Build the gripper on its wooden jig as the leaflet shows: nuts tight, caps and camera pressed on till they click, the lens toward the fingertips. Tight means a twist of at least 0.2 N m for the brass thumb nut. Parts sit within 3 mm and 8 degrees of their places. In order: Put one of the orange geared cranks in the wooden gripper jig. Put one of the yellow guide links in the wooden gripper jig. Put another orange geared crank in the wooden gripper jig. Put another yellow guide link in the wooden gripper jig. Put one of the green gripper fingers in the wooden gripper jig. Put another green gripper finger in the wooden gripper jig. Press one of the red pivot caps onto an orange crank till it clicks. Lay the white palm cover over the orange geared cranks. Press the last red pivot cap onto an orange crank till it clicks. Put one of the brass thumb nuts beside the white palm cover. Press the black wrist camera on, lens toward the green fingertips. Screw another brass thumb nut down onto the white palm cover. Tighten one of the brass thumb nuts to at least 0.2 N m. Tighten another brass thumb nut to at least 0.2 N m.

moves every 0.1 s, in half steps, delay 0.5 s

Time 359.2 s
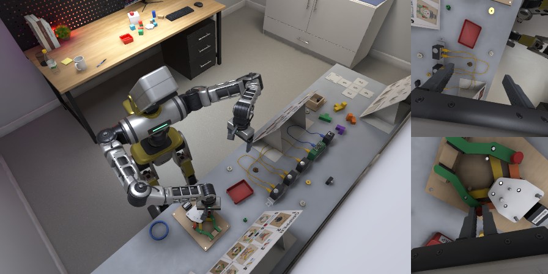C551 R486819387500600499400500504013e419738375 L523744435500600500431500573095e543712501

hold
hold
R498508501
R498502501500500500510
R500500500500500500508
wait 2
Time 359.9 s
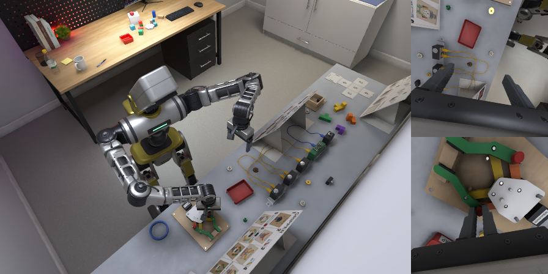C551 R486819387500600500400500504013e419739375 L523744436500600500431500573095e543712501

R500498500
R500490500
R500476500
R497456499
R492442495
R475442486
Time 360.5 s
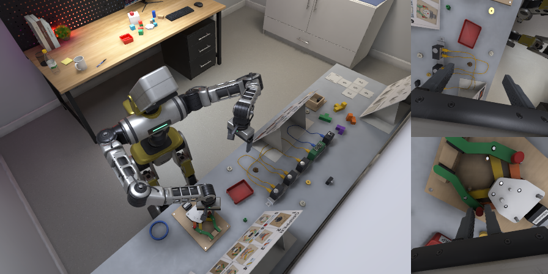C551 R486819387500600500400500504021e419738375 L523744435500600500431500573095e543712501

R459448475500500500510
R437450464
R420450453
R407448447501500502500
R404448444
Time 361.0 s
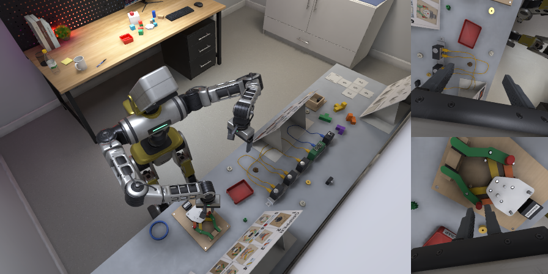C551 R483807386501600500400501504021e415731372 L523744435500600500431500573095e543712501

R404448444
R404446444e393470493
R402446443e398472502
R402446443
R404448444
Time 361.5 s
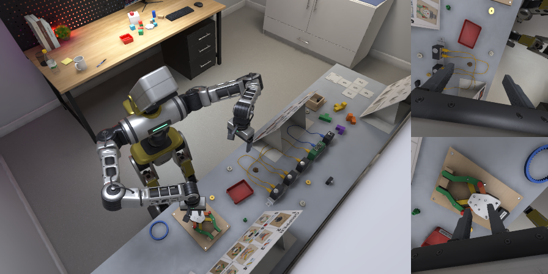C551 R462793373501600500400501504031e392722364 L523744435500600500431500573095e543712501

R404448444
R404446444
R404446444
R403446442
R403446442e440496529
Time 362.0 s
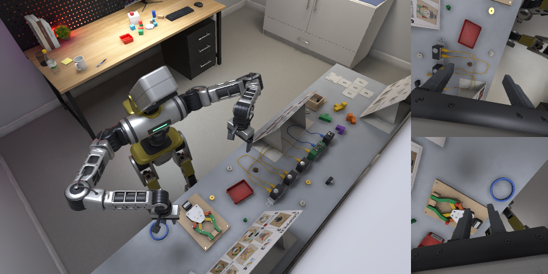C551 R436779358501600500400501504031e364717365 L523744435500600500431500573095e543712501

R404446444
R404446444
R403448442
R406448444
R415452451
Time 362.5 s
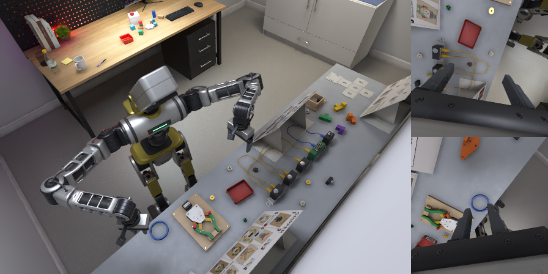C551 R410764343501600500400501504031e344716372 L523744435500600500431500573095e543712501

R429460458
R450472470
R471484481
R488492490
hold
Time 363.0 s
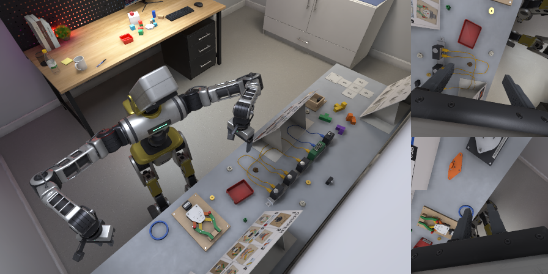C551 R384750329501600501400501504031e335717378 L523744435500600500431500573095e543712501

hold
hold
B500500501
B500500505
B500500510
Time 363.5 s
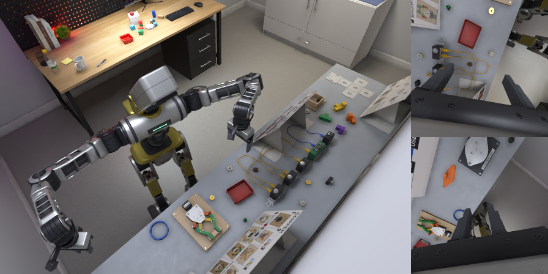C551 R377746324500600501400500504031e335716378 L523744435500600500431500573095e543712501

B500500516
B500500521
B500500527
B500500532
R503500501 L501500502 B500500537
L501500502500498500500 B500500542
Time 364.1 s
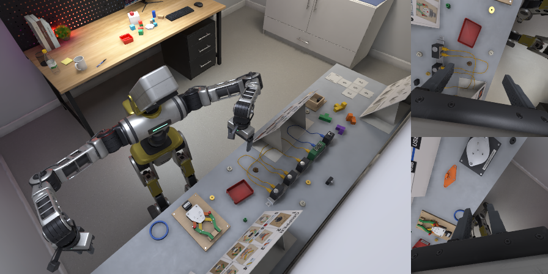C551 R380746324500600500400500502031e338716375 L524744438500600500430500571095e543712504

B500500547
B500500552
B500500556
B500500560
B500500563
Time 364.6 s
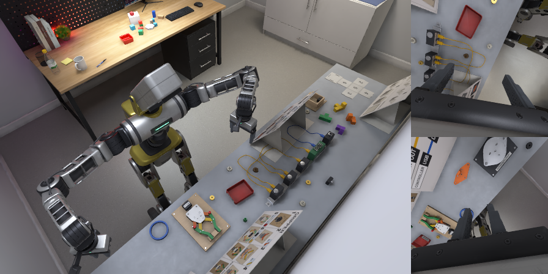C551 R401746320500600500401500488031e352716366 L528744452500600500421500561095e538712520

R502500499 L501500502 B500500567
B500500571
B500500574
B500500576
B500500579
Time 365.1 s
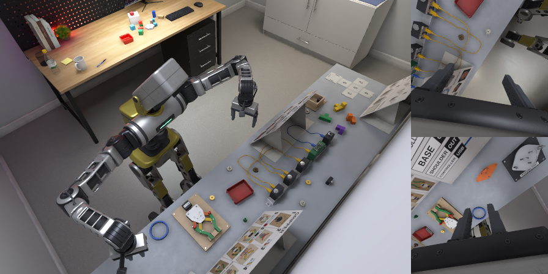C551 R435746320500600501406500467031e377716355 L531744476500600500409500542095e526712545

B500500581
B500500583
B500500584
B500500585
B500500586
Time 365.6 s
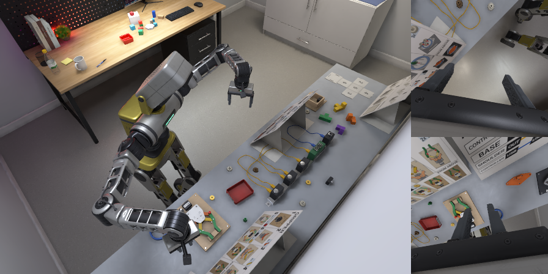C551 R479746331500600501418500442031e414716348 L527744508500600500401500515095e503712573

B500500587
B500500587
B500500586
B500500585
B500500584
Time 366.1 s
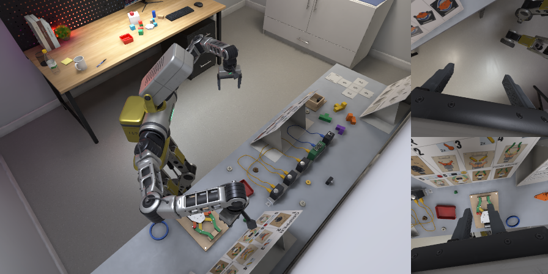C551 R522746358500600500441500420031e454716353 L512744541500600500401500483095e469712595

B500500583
B500500582
B500500580
B500500577
B500500574
